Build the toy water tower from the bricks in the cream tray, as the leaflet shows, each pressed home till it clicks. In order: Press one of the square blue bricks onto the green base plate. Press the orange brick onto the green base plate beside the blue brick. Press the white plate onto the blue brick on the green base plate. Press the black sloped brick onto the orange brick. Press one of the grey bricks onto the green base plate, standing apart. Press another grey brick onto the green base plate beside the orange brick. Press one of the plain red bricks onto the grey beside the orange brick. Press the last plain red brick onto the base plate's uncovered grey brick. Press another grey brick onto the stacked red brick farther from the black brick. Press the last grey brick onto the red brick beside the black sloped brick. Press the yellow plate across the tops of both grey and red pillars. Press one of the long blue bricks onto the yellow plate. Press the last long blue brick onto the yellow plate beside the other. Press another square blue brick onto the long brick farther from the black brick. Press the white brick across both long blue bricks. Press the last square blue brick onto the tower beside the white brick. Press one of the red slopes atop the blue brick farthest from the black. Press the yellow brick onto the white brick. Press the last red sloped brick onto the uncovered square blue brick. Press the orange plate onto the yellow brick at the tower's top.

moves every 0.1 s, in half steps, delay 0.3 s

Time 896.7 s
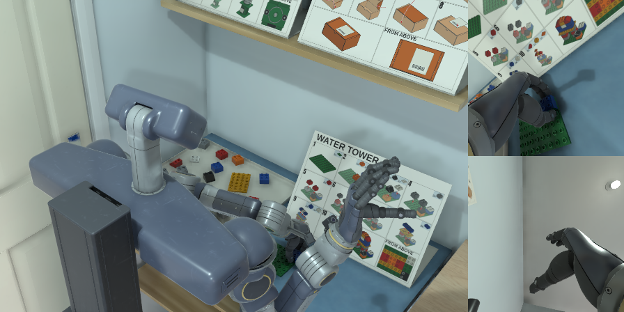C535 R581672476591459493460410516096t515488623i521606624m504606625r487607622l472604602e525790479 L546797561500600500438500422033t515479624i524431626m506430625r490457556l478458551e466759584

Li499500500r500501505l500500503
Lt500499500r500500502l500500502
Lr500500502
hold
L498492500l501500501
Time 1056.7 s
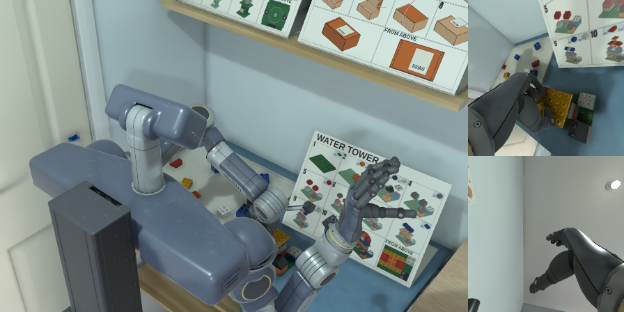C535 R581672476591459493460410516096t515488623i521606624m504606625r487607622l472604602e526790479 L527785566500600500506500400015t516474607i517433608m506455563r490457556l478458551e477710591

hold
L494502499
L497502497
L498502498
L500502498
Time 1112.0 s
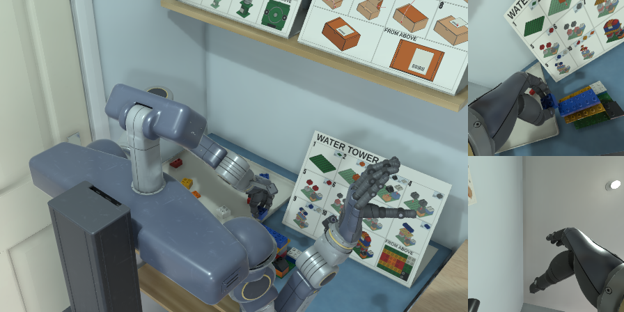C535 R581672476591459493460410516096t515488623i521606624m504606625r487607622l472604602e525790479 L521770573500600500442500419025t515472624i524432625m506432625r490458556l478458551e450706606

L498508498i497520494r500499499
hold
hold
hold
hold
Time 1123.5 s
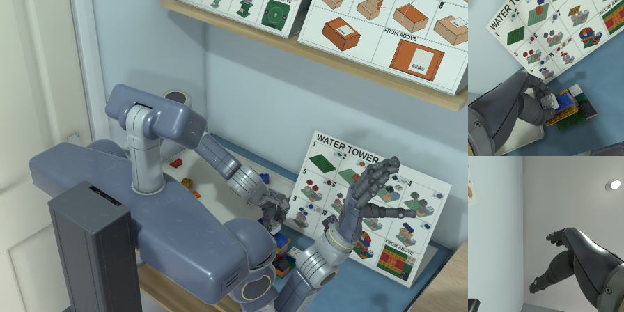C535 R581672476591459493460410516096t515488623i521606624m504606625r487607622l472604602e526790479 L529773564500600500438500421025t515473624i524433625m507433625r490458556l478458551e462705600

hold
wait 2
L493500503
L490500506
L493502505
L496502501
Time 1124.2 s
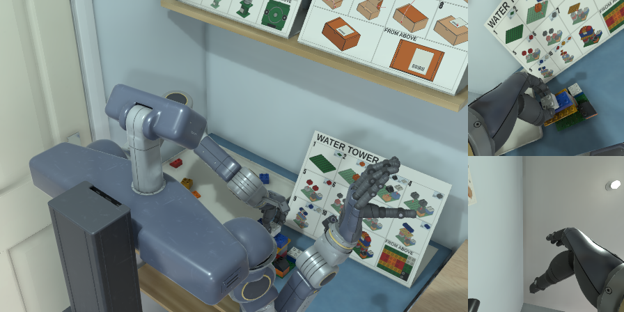C535 R581672476591459493460410516096t515488623i521606624m504606625r487607622l472604602e526790479 L529774564500600500439500421025t515473624i524433625m507433625r490458556l478458551e462706600

L498506500
L498508500e502498498
L496506499
hold
hold
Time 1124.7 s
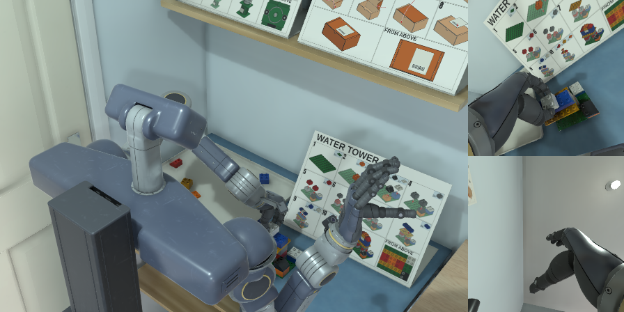C535 R581672476591459493460410516096t515488623i521606624m504606625r487607622l472604602e526790479 L528776564500600500439500421025t515473624i524433625m507433625r490458556l478458551e461707601

L497502497
L499502496
L500502498
L500502500
L500504502
L498512502
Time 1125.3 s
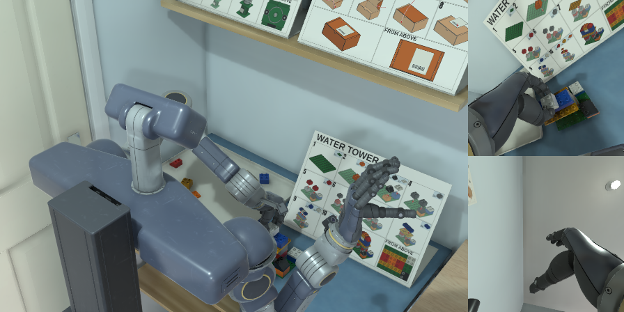C535 R581672476591459493460410516096t515488623i521606624m504606625r487607622l472604602e525790479 L528776564500600500439500421025t515473624i524433625m507433625r490458556l478458551e462706601

L496520499
L496520499
hold
hold
L496518499
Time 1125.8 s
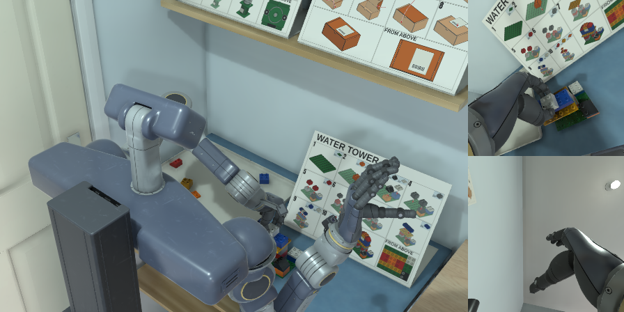C535 R581671476591458493460410516096t515488623i521606624m504606625r487607622l472604602e525790479 L528777564500600500439500421025t515473624i524433625m507433624r490458556l478458551e462707601

L496520499
hold
L496518499
L496508499
L496500499t503472490i498514496m499513496
L497500497t501490498i499505499m500505499
L497500497t500501500i500499500m500499500
Lt500502500i500498500m500498500
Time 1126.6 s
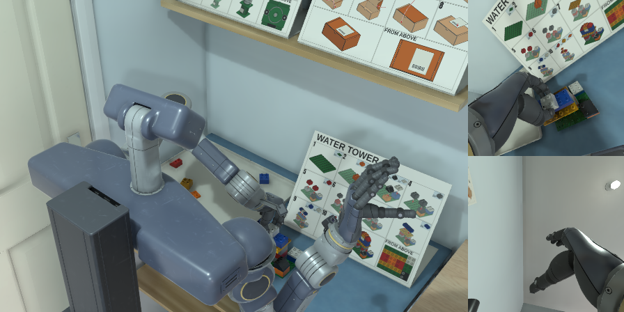C535 R581672476591459493460410516096t515488623i521606624m504606625r487607622l472604602e525790479 L528777565500600500439500421025t515473624i524433625m507433624r490458556l478458551e461707601

Lt500503500i500497500m500497500
Lt500504500i500497500m500497500
Lt500504500i500496500m500496500r500500503l500501502
Li500498500m500498500r500501504l501502505
Lt500501500r500500505l500501504
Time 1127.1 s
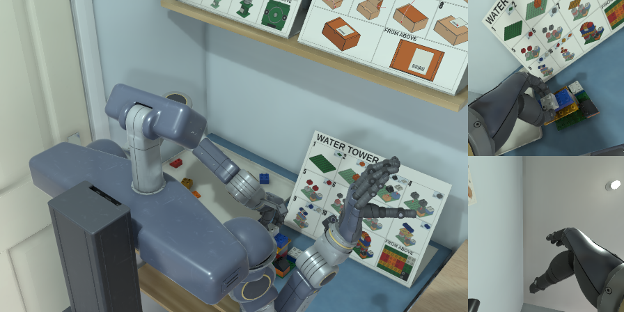C535 R581672476591459493460410516096t515488623i521606624m504606625r487607622l472604602e525790479 L528777564500600500439500421031t515476624i524430625m507430625r490458556l478458551e462707601

Lr500500504
Lr500500503l500500502
Lt500499500
Lr500500502
L498496500l501500502
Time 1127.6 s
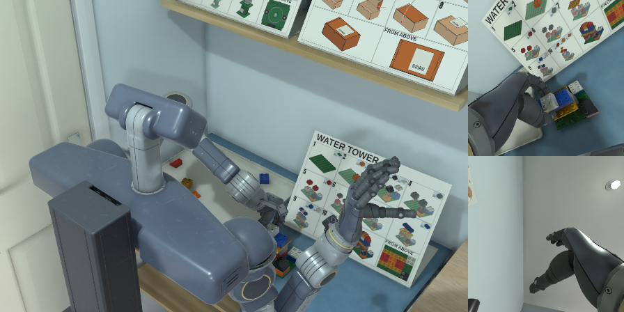C535 R581672476591459493460410516096t515488623i521606624m504606625r487607622l472604602e525790479 L528777564500600500439500421038t515480624i524427625m507427625r490458562l478460556e462707601

L498486500
L498472502t500502500i500498500m499498500r500501501e494478499
L492462508500498500500l500501501
L487458520500496500500r500501501
L479468548500492500500
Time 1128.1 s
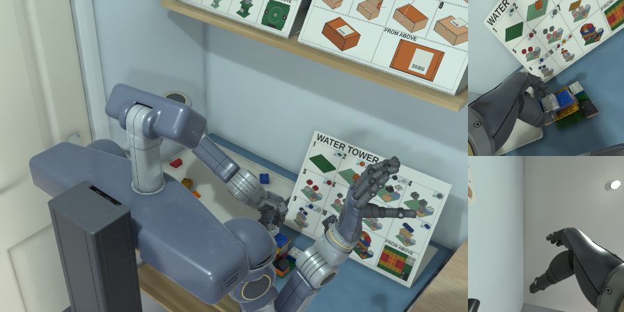C535 R581672476591459493460410516096t515488623i521606624m504606625r487607622l472604602e525790479 L528775564500600499439499421037t515479624i524427625m507427625r490458565l479460559e461707601

L470480577500488500500e433488524
L468492593500484500500e429492523
L474500597500482500500e436500518
L480508598500480500500e445506514
L484512597500480500500e457510511
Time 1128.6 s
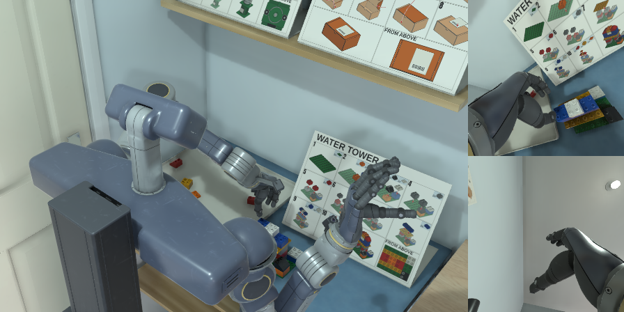C535 R581672476591458493460410516096t515488623i521606624m504606625r487607622l472604602e525790479 L523767578500600500445500417040t515481624i524425625m506425625r490460566l478461560e451701604

L490514598502482500500e463512510
L494516599502482498500e476516507
L498518598500480498500e487518505
L503520597500480500500e497516503
L507524594502480500500e510522502
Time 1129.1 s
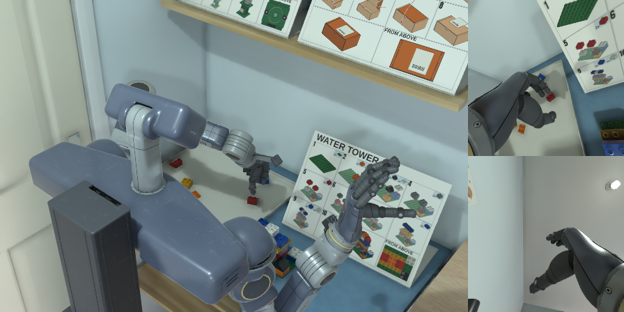C535 R581672476591459493460410516096t515488623i521606624m504606625r487607622l472604602e525790479 L519770605500600499461499408041t515481624i524425625m506425625r490460566l478461560e437703608

L512528593502480498500e522528501
L518532590502480498500e533534499
L521536587502482500500e540536497
L522540577502482500500e547534492
L521542562502480498500e552534489
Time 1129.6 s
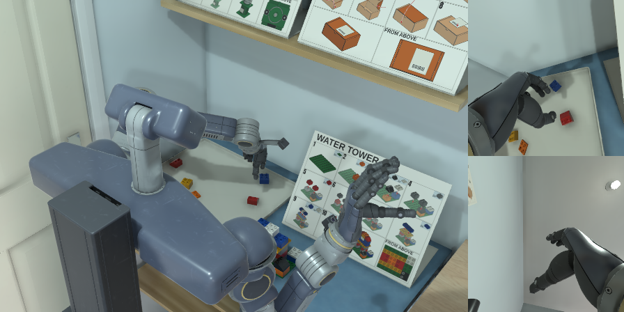C535 R581672476591459493460410516096t515488623i521606624m504606625r487607622l472604602e525790479 L521777633500600499479499402041t515481624i524425625m506425625r490460566l478461560e437708609

L518538539502482498500
L512530521502484498500
L505518507502490498500
L502510500500494500500
hold
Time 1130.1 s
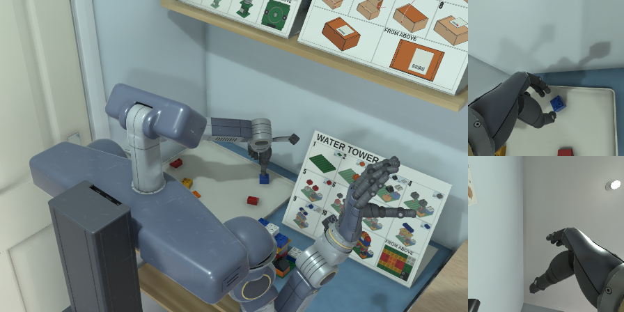C535 R581672476591459493460410516096t515488623i521606624m504606625r487607622l472604602e525790479 L527788650500600500497500400041t515481624i524425625m506425625r490460566l478461560e449718607

hold
L498498498
hold
hold
L498506498
L498514498
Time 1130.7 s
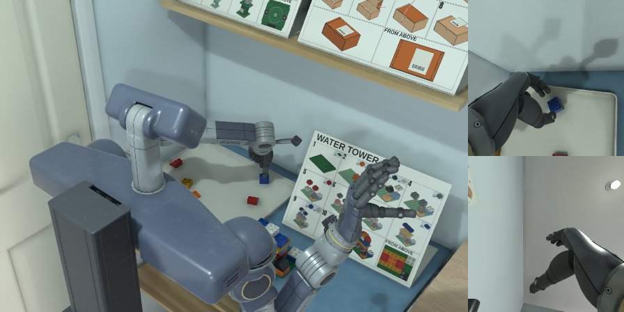C535 R581672476591459493460410516096t515488623i521606624m504606625r487607622l472604602e525790479 L527790651500600500501500400041t515481624i524425625m506425625r490460566l478461560e452720606

L498520498
L498522498
L498522498
L498518500t500496500i500504500m500504500
L498512500t500495500i500505500
L498508498i500505500m500504500
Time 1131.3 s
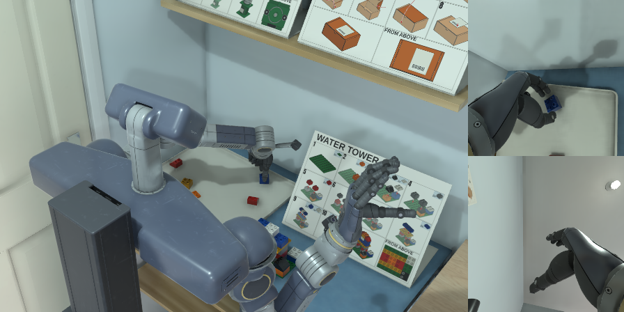C535 R581672476591459493460410516096t515488623i521606624m504606625r487607622l472604602e525790479 L527795651500600500501500400041t515481624i524425625m506425625r490460566l478461560e453723606

Lt500496500i500505500m500504500
Lt500497500i500505500m500504500
Lt500500501i500501500m500504500
L498498500t501500500i500501500m501500500
Lt502485496i499507498m500505498r500500499l501500499
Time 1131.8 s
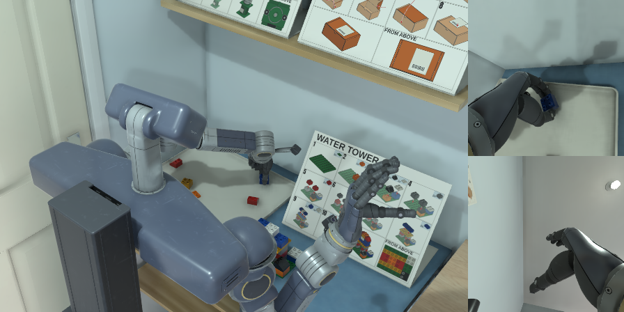C535 R581672476591459493460410516096t515488623i521606624m504606625r487607622l472604602e525790479 L527798651500600500501500400030t515476624i524431625m506430625r490460566l478461560e453725605

Lt503470490i498514496m500511495r500500497l501500497
Lt504463485i497519493m499517493
Li497520493r500500497l501500497
L498496498i498521493m499518493r500500497l501499497
L495484495500502500500
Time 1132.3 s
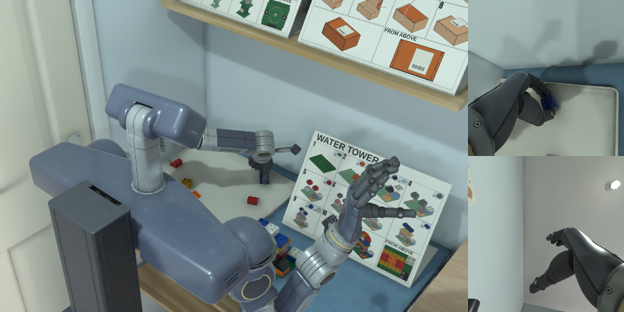C535 R581672476591459493460410516096t515488623i521606624m504606625r487607622l472604602e525790479 L527798651500600500501500400026t515474624i524433625m506432625r490460564l479461558e453725605

L492470490500504500500r500499497l500500498e488478506
Re500500502 L481456477500510498500t504464485i497520493m499517493l500500498e468464513
L470448458500514500500
L462444440500516500500r500499497l500499498
L461444428500518500500
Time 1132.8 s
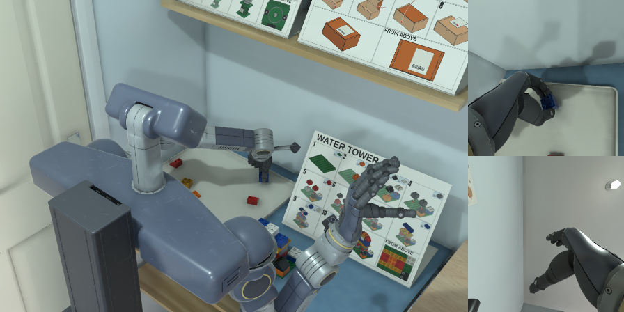C535 R581672476591459493460410516096t515488623i521606624m504606625r487607622l472604602e524790478 L527795650500600500499500400025t515474624i524434625m506433625r490459560l479460554e451722606

L461448417500518500500e450456505
L465452412498518500500e457456500
L472458407498518502500r500499499l500499499e467466499
L481460405500518502500e480472498
L487462403500518502500e497474495
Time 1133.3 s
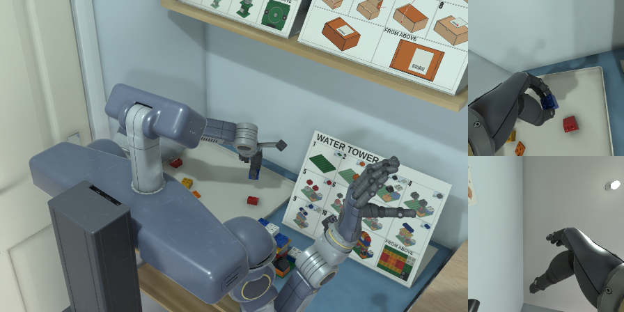C535 R581671476591458493460410516096t515488623i521606624m504606625r487607622l472604602e525790479 L517780633501600501484501401025t515474624i524434625m506433625r490458557l478460552e435710609

L494466400498518502500e505476495
L505470398498518500500e520478494
L513472398498518500500
L521474400500518502500
L528478402500518502500e562488488
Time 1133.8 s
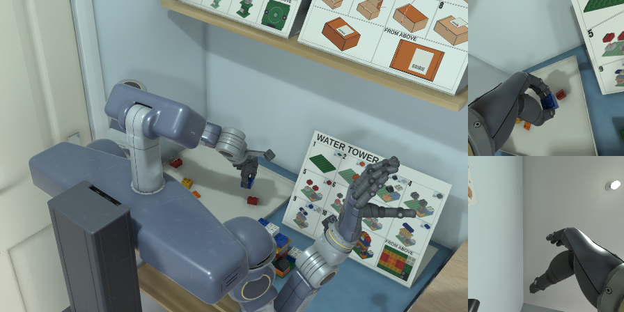C535 R581672476591458493460410516096t515488623i521606624m504606625r487607622l472604602e525790479 L512770607500600501467501406025t515474624i524434625m506433625r490457556l478459551e431702608

L538484404500520500500e572492482
L544490407500518500500e577498478
L551496413498518500500e580504473
L556504418498516500500e581510469
L552516432500514500500e573518469
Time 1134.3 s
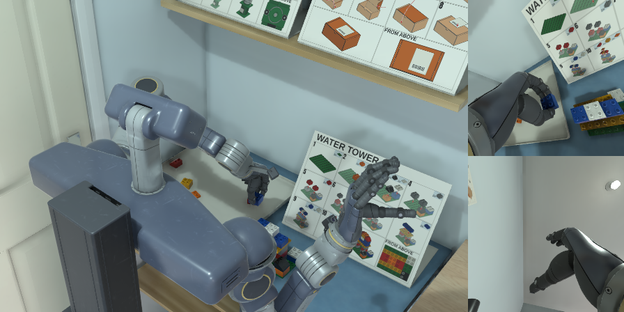C535 R581672476591459493460410516096t515488623i521606624m504606625r487607622l472604602e525790479 L519764580500600501451501413025t515474624i524434625m506433625r490457556l478459551e446698605

L545524449500510500500e558520472
L527532469e537522484
L511536488498502498500e518520492
L503530497
L498522500
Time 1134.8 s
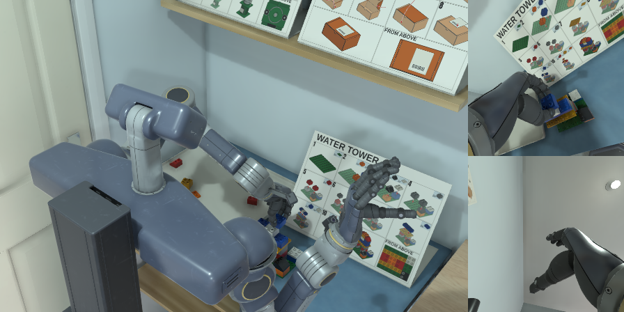C535 R581672476591459493460410516096t515488623i521606624m504606625r487607622l472604602e525790479 L534766560500600500440500420025t515474624i524434625m506433625r490457556l478459551e466701597

L496514499
L496508499
hold
hold
hold
